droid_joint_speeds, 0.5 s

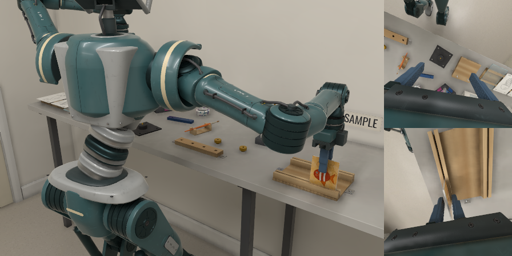R joints 115 115 -115 109 -100 91 -84, 248 -557 87, -1 0 -100, 99 -16 -1, 19. L joints -24 130 38 118 126 -80 46, 367 255 285, 0 0 -100, 0 100 0, 110. Torso joints 374. Base. Camera -747 -707 562, 81 47 -35, 50 -87 -1

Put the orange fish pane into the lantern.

[0.00, 0.00, -0.01, 0.00, 0.00, 0.00, 0.00, 1.00, 0.00, 0.00, 0.00, 0.00, 0.00, 0.00, 0.00, 0.00, 0.000, 0.000, 0.000, 0.000]
